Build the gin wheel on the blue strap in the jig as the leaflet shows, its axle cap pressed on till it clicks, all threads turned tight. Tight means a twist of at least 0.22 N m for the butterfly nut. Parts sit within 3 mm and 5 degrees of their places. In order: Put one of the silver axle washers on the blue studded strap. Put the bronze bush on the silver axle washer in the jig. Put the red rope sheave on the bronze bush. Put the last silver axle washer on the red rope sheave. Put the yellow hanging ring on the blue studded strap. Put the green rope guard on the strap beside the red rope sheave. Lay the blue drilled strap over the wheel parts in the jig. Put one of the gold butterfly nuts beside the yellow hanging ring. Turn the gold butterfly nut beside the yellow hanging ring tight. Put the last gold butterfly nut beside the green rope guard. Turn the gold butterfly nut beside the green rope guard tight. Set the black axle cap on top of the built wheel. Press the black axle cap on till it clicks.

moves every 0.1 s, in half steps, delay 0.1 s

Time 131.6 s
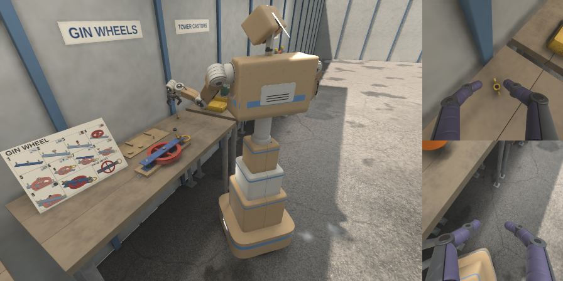C531 R632637661505584554600500491043t500469646i500529646e662620585 L417640634488579560598500520038t500528646i500473647e481609564

hold
hold
hold
hold
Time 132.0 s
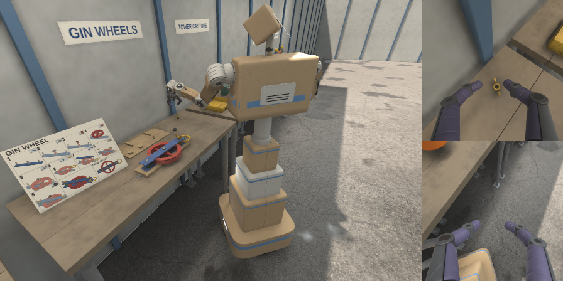C531 R632637662505584554600500491043t500469646i500529646e662620586 L417640634488579560598500520038t500528646i500473647e481609564

hold
hold
L504516500
L506536504
L509554507500502500500
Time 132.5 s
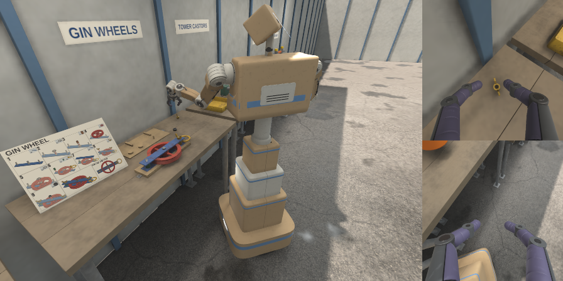C531 R632637661505584554600500491043t500469646i500529646e662620586 L417643634488579560598500520038t500528646i500473647e481609564

L512564508
L512560508500502500500
L509548507
L505524502
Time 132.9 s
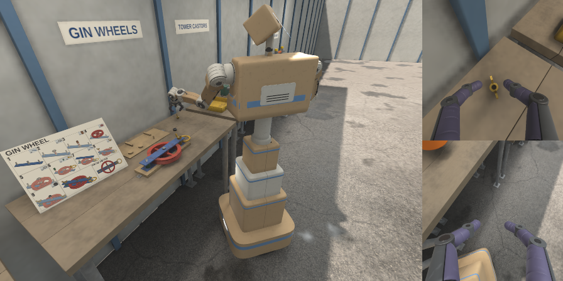C531 R632637662505584554600500491043t500469646i500529646e662620586 L419655636489579560598499518038t500528646i500473647e482611563

hold
hold
hold
L502512499
L502528499
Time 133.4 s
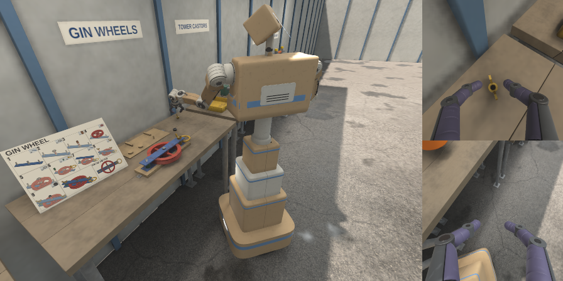C531 R632637661505584554600500491043t500469646i500529646e662620585 L419657637489579560598500518038t500528646i500473647e482611563

L501538497
L501540497
L501538497
L501532497
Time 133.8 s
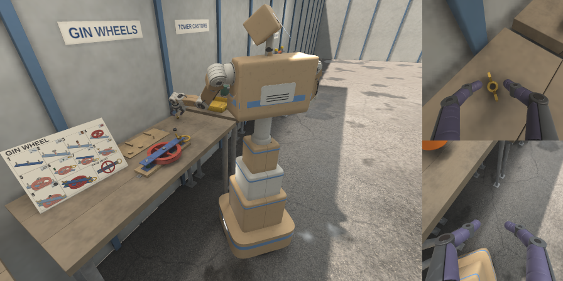C531 R632637662505584554600500491043t500469646i500529646e662620586 L419665637489579560598500518038t500528646i500473647e481611562

L500516496
hold
hold
L501500497t500494500i500505500
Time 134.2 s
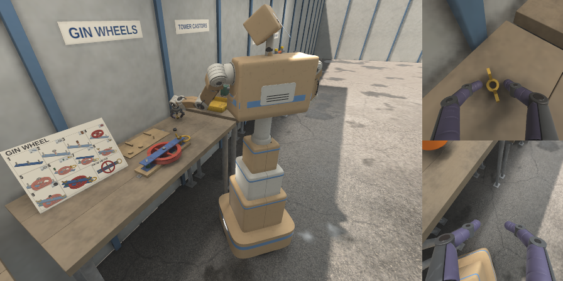C531 R632637661505584554600500491043t500469646i500529646e662620586 L419669637489579560598500518038t500528646i500474646e480612562

hold
Lt500494500
Lt500494500i500505500
Lt500494499i500505500
Lt500493499i500505500
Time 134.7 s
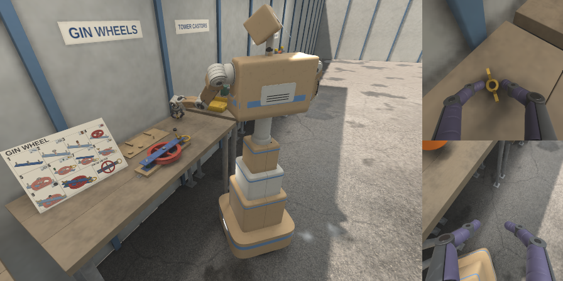C531 R632637661505584554600500491043t500469646i500529646e661620586 L419669637489579560598499518028t500523647i500479647e480611562

Lt500494499i500505500
Lt500498500i500505500
L503500497t500497499i500505498
Lt500490496i500514494
